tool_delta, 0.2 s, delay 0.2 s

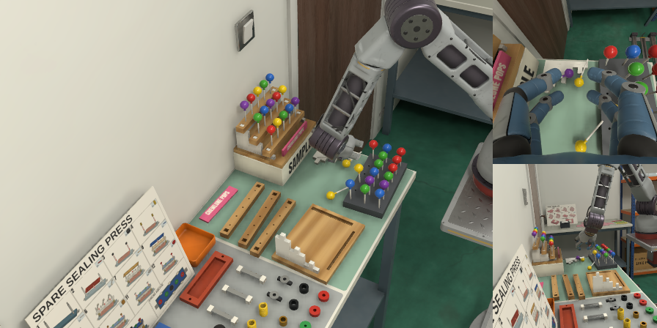R 197 1232 1388, 24 69 68, 91 8 -41, 34, tips 18 -25 147, 18 25 147, -18 25 147, -18 -25 147. Base. Camera 1350, -4 68 73, 100 7 0

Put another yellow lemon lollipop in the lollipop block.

R494508571498512490501t500500500i500500500m500500500r500500500
